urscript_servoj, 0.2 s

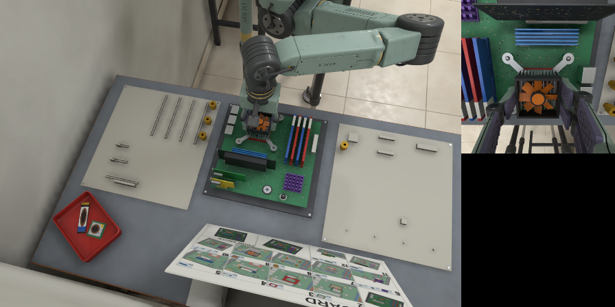R joints -70 106 64 129 61 99 -65, 549 4 856, 0 0 -100, 0 -100 0, 55. Torso joints 497. Base. Camera 1014 102 1681, -40 -16 -90, -24 97 -7
servoj([-1.2240, 1.8484, 1.1157, 2.2517, 1.0616, 1.7270, -1.1307])
rq_move(138)
set_torso([0.497])
set_base([0.000, 0.000, 0.0000])

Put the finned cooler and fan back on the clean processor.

servoj([-1.2252, 1.8412, 1.1284, 2.2611, 1.0736, 1.7184, -1.1327])
rq_move(158)
